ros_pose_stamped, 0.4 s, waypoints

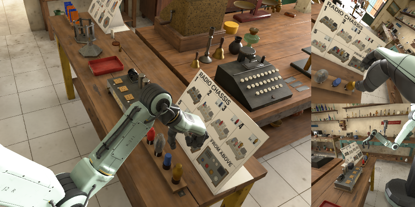R 650 107 1009, 0 0 -100, 98 -18 0, 53, tips 20 18 149, 31 90 150, 8 92 150, -13 48 80. Base. Camera 265 -354 1683, 37 66 -65, 90 -44 7
pose: {position: {x: 0.6503, y: 0.1074, z: 1.0093}, orientation: {x: 0.767, y: 0.642, z: 0.000, w: 0.001}}
gripper: {position: 0.0533}
thumb: {thumb_x: 0.0197, thumb_y: 0.0185, thumb_z: 0.1488}
index: {index_x: 0.0308, index_y: 0.0896, index_z: 0.1501}
middle: {middle_x: 0.0079, middle_y: 0.0922, middle_z: 0.1499}
ring: {ring_x: -0.0132, ring_y: 0.0480, ring_z: 0.0801}
base: {forward: 0.0000, left: 0.0000, turn_left: 0.000}

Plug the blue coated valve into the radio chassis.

pose: {position: {x: 0.6312, y: 0.1579, z: 0.9663}, orientation: {x: 0.782, y: 0.623, z: -0.001, w: 0.002}}
gripper: {position: 0.0415}
thumb: {thumb_x: 0.0196, thumb_y: 0.0258, thumb_z: 0.1488}
index: {index_x: 0.0310, index_y: 0.0862, index_z: 0.1501}
middle: {middle_x: 0.0078, middle_y: 0.0865, middle_z: 0.1499}
ring: {ring_x: -0.0132, ring_y: 0.0480, ring_z: 0.0795}
